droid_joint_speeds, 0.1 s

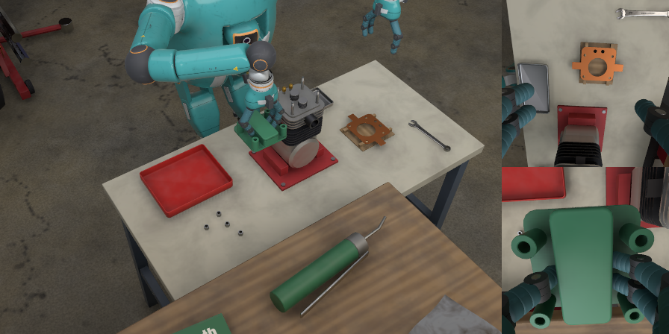R joints 110 65 -66 92 102 -100 -36, 528 -203 302, -1 2 -100, 2 100 2, 43, tips 0 -31 145, 12 29 146, -12 29 146. L joints 132 86 -92 107 -66 93 48, 455 278 339, 1 -1 -100, 100 -1 1, 95, tips 0 56 145, 12 -56 147, -12 -56 147. Torso joints 423. Base. Camera 1422 -826 1374, -55 36 -75, 56 83 -1

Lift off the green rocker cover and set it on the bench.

[-0.45, 0.04, -0.19, 0.12, -0.30, 0.51, -0.10, 0.78, 0.000, 0.000, 0.000, 0.000, 0.000, 0.000, 0.000, 0.000, 0.000, 0.02, 0.00, 0.01, 0.00, 0.00, 0.02, 0.01, 0.25, 0.000, 0.000, 0.000, 0.000, 0.000, 0.000, 0.000, 0.000, 0.000, -0.004, 0.000, 0.000, 0.00]
